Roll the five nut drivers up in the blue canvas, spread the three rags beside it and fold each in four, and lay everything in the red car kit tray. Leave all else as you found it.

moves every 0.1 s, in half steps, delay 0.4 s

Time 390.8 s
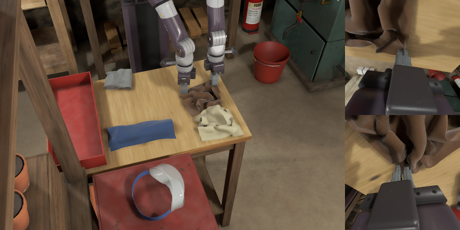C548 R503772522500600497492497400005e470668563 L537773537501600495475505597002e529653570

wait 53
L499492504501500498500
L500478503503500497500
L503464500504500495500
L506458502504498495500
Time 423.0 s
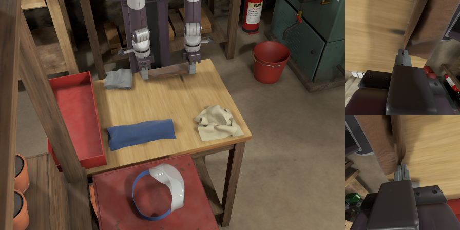C548 R460770543500600500525500403002e454644556 L513770553500600499476501597002e512646572

R513500453 L512498452
R512500455 L512498455
R509500461500500500500 L512498461
R509498468 L510498467
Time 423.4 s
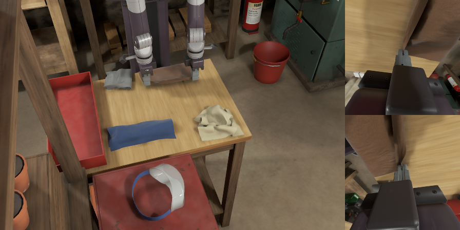C548 R463770533500600500524500403002e453646554 L516770542500600499476501597002e514649570

R507498477 L506498474
R504500483 L504498483
hold
hold
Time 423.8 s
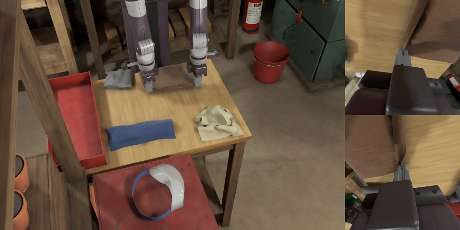C548 R465770523500600500524500403002e453650552 L518770532500600499476501597002e516653569

hold
R499498502
hold
hold
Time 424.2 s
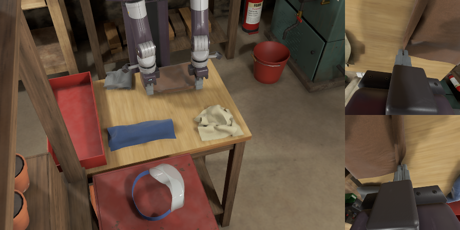C548 R466770520500600500524500403002e453652551 L519770529500600499476501597002e516655568

hold
hold
hold
hold
hold
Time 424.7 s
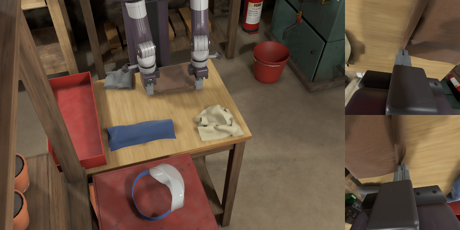C548 R466770520500600500524500403002e452652551 L519770529500600499476501597002e516655568

hold
hold
R501500496 L501500496
R502502488 L502500491
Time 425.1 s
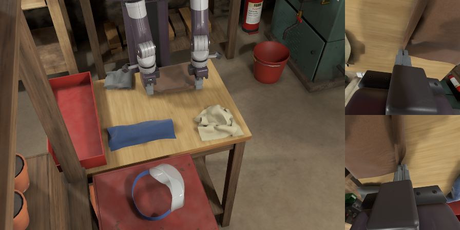C548 R466770520500600500524500403002e452652551 L519770529500600499476501597002e516655568

R503502484 L502500491
R504500485500500500510 L502500494500500500510
R501500493500500500506 L501500496500500500505
R501500496 L501500498500500500507
R501500498498500499505 L500500500
R500500500500500500510 L500500500500500500505
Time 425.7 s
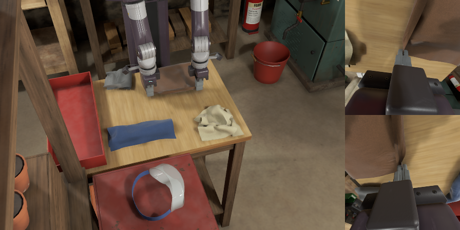C548 R467770518500600500524500403002e452653551 L519771527500600499476501597002e516656568

R500500497500500500500 L501498496
R502498491500500500505 L502496491500500500505
R503496487 L503496487
R504496483 L504496483
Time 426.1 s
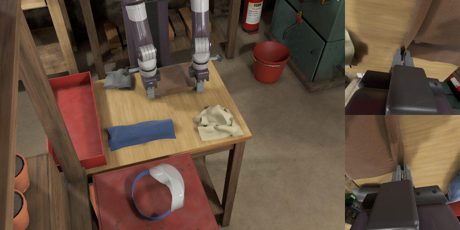C548 R467771516500600500524500403012e452654550 L520771526500600499476501597012e517657567

R508496475 L505496475
R510498469 L507496470
R509498468 L509496468
R507492470498500499505 L509494471500500500505
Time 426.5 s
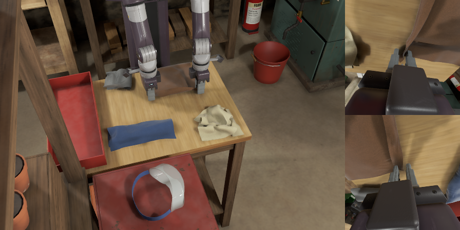C548 R467771514500600500524500403022e452656550 L520771524500600500476500597022e517659567

R505478478 L507480480
R502464488500500500503 L502464488498500499506
R501456496 L501454496
R501458498 L500456500
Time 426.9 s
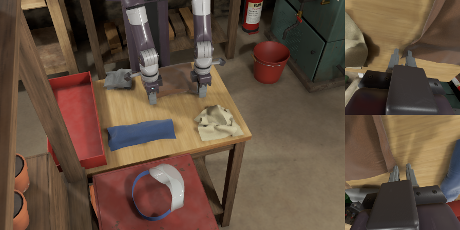C548 R469771508500600501524501403022e452660549 L522771518500600500476500597022e517663566

R500472500 L500472500
R499490502
hold
hold
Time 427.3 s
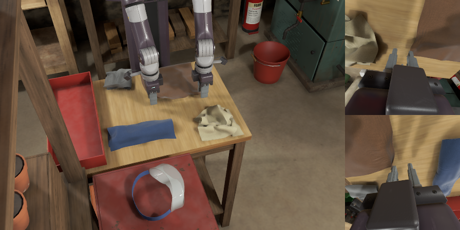C548 R470764504500600500524500403030e451657549 L523764514500600499476501597029e518660566

hold
hold
R502498504
R502498504
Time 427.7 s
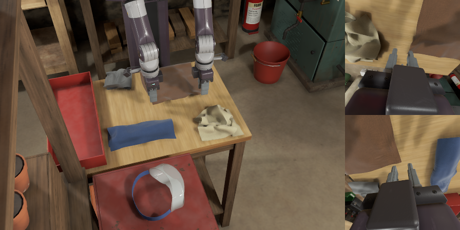C548 R470761504500600500524500403030e451654549 L523761514500600499476501597029e518658566

hold
hold
R501504508500500500503 L498504512502500501503
R504510514500500500505 L499510520503498503505
R509516518502498501500 L496516526
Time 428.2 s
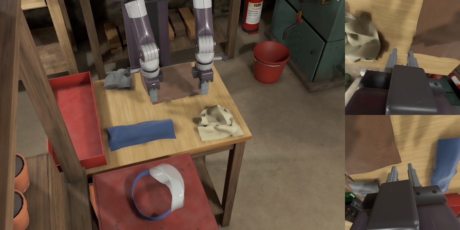C548 R470761504500600500524500403030e451654549 L523761514500600500476501597029e518658566

R510520519503498500500 L495520527503500500500
R507522516503500500500 L496522526504500501500
R504522514 L498522521
R501520511 L498520514
R499518507500500500503 L497520510500500500503
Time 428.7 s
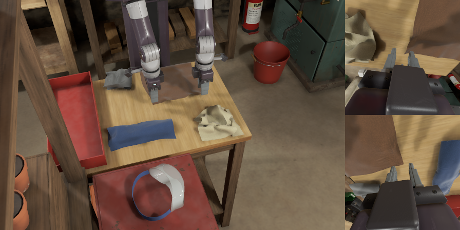C548 R471763506499600501525501403035e452655550 L523764517499600501475499597034e518658567

R498516506 L496516507
R497514503 L499512504
L500506503
hold
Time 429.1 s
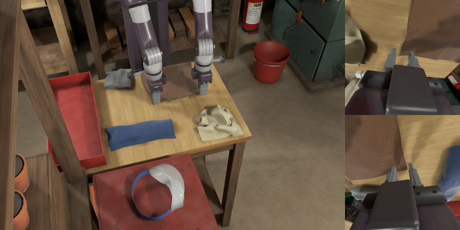C548 R473768509499600503525503403035e454659550 L522769521499600503475497597034e518660567

hold
hold
hold
hold
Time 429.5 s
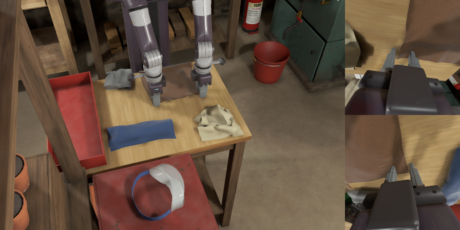C548 R472772509499600503525503403038e454662550 L522772522499600503475497597037e518662567

R500500503 L500500503
R500502503 L500504503
R500504503 L499504502
R499504502 L499504502
R499506502 L499506504
L499508504
hold
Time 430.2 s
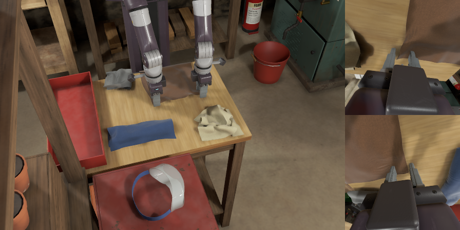C548 R473772509499600503525503403038e454662550 L522772522499600503475497597037e518663567

hold
hold
R499504502
R499504502500500500495 L500506503500500500495
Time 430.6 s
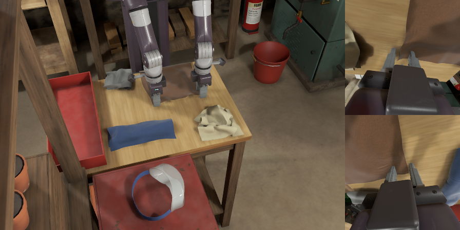C548 R473772509499600502525502403037e454663550 L522773522499600503475497597037e518664567

hold
hold
hold
hold
hold
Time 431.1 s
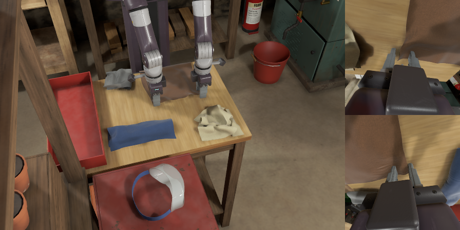C548 R473772509499600502525502403032e454663550 L522773522499600503475497597037e518664567

R499506502
hold
R499504502500500500496 L499506502500500500496
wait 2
R499506502
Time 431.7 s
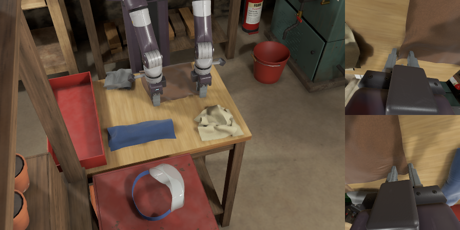C548 R473772509499600502525502403032e454663550 L522773522499600503475497597032e518664566

R499506502500500500496 L499506502499500502496
hold
R499504502
hold
R499506502498500499496 L499506502500500500496
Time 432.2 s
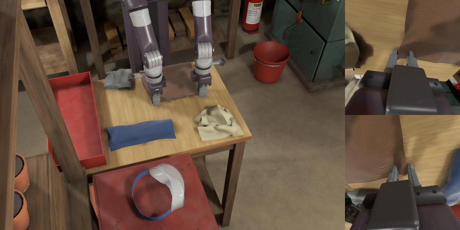C548 R473772509499600503525503403029e454663550 L522773522499600503475496597029e518664566

hold
L499506502498500499497
hold
R499504502
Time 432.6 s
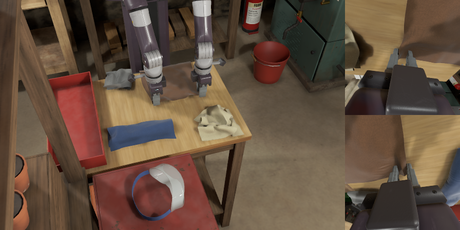C548 R472772509499600503525503403021e454663550 L522773522499600503475496597021e518664566

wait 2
R499506502
L500506503499500502503
hold
L500506503500500500497
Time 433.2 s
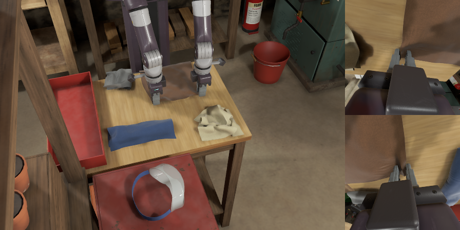C548 R472772510499600502525503403021e454663550 L522773522499600503475497597019e518664566

L500508503
R499504502
hold
R500506500 L500506503
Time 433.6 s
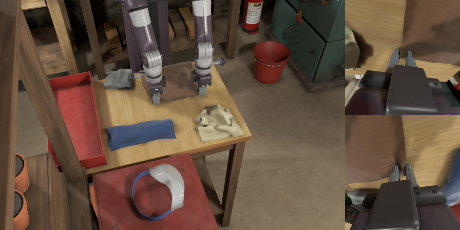C548 R472772509499600502525503403021e454663550 L522773522499600503475497597022e518664567

hold
R499506502
R499506502500500500497
R499504502500500500496 L499506502500500500497
hold
R500506500500500500497 L500508503
hold
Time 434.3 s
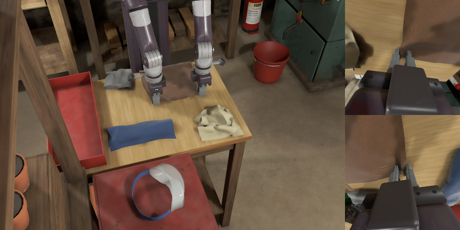C548 R472772509499600503525503403021e454663550 L522773522499600503475497597019e518664566

R500506500498500499497 L500506503500500500496
hold
hold
R499504502
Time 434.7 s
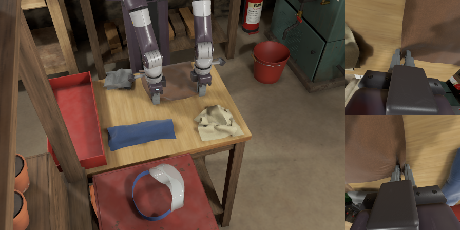C548 R472772510499600503525503403014e454663550 L522773522499600503475497597016e518664566

R499504502500500500497 L500508500500500500496
hold
R500506500 L500506503
hold
R500506500498500499497 L500506503499500502497
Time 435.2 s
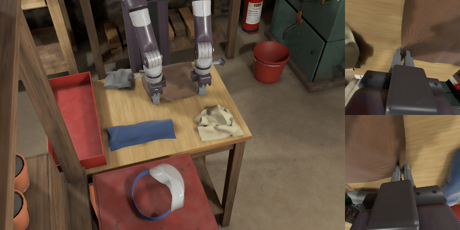C548 R472772510499600503525503403011e454663550 L522773522499600503475497597013e518664566

hold
R499506502500500500504 L500508506500500500500
R499504502
R499504504500500500497 L499508504500500500497
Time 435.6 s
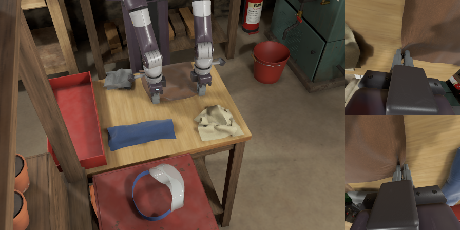C548 R472772509499600503525503403003e454663550 L522772522499600503475497597008e518664566

hold
R499506502 L500508506
hold
L500508506500500500497
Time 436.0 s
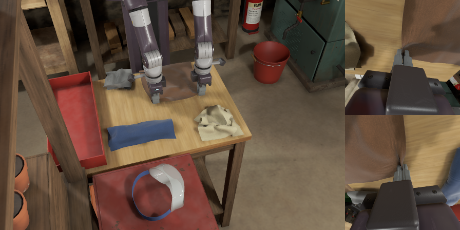C548 R472772509499600503525503403003e454663550 L522772522499600503475497597006e518664567

hold
hold
hold
R499498504 L502502507
R498488506498500499500 L501494508
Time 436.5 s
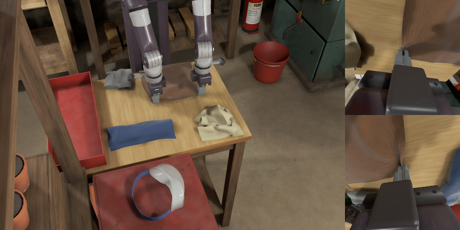C548 R472772509499600502525503403002e454663550 L521772522499600502475497597003e518663567

R496476507 L500484513498500499500
R495466512497500500500 L497474516
R494462516497498500500 L496466517497500497500
R494460516 L494462519498500499500
R490456521 L493458523
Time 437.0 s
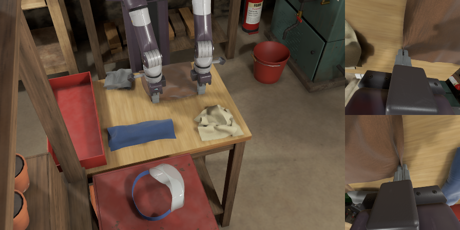C548 R472771510500600502525502403002e454661550 L521771522499600503475497597002e518662567

R487454528 L491456532
R483454535 L488454539
R482460543 L488458545
R480466549 L486466551
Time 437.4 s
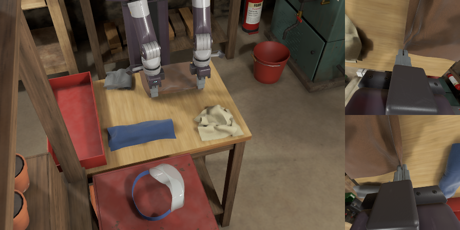C548 R471764512500600500526500403002e453652551 L521765525500600500475500597002e517652568

R479476550 L485476555
R480482551 L483482557
R480488554 L485490558
R480502554 L485504558
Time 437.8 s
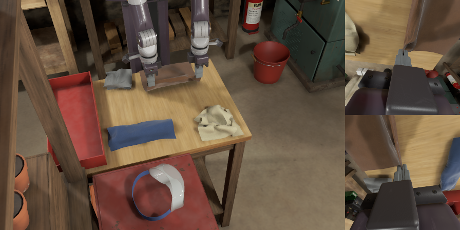C548 R468755519500600500526500403002e452639554 L519755533500600500475500597002e516640572

R480514551 L485516558
R483526548 L488526555
R484534544499502502500 L490534549
R486540538 L492540543
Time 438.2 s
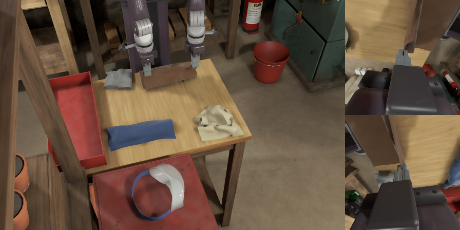C548 R464751530500600500526500403002e451631558 L515751545500600500475500597002e514632576

R489544535 L493544539
R491540526 L495540530
R492532519 L496534523
R495520512 L500520513
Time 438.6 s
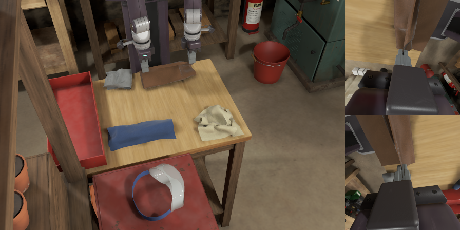C548 R461756540500600500525500403002e452632559 L512756555499600500475499597002e512633577

hold
hold
R497500500 L502500504
R497496500 L502498501
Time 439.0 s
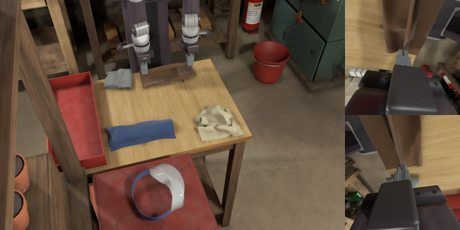C548 R460764546500600500525500403002e454638558 L510765561499600501475499597002e510639576

R500482494 L504482495
R502468486 L505464488
R505456478 L505452478500500497500
R508452472 L507448470
R511452459 L512450458
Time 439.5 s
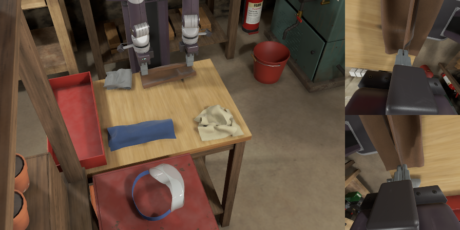C548 R460765546500600500525500403002e454639558 L510765562499600501475499597002e510640575

R513458451 L515456448500500500500
R512468452 L514466449
R508476462 L511476459
R502486488 L504486485
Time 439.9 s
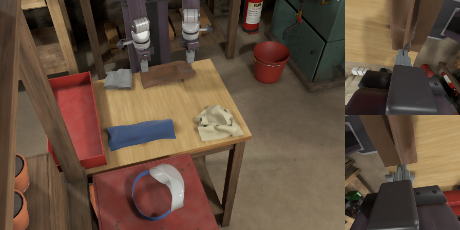C548 R461756542500600500525500403002e452632560 L511756557500600500475500597002e511632578

R497494510 L498494512
R491498529 L494498532
R489498538 L491500542
R489504543 L490506546
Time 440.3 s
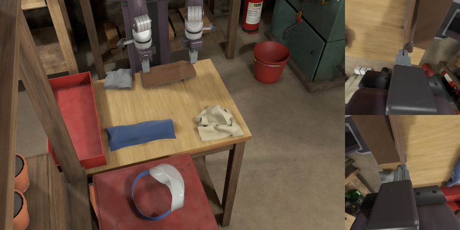C548 R463749532500600500525500403002e450629560 L514749547500600500475500597002e513629578

R488512545 L490512546
R487518544 L488520548
R487524544 L490524546
R486528541 L489528543
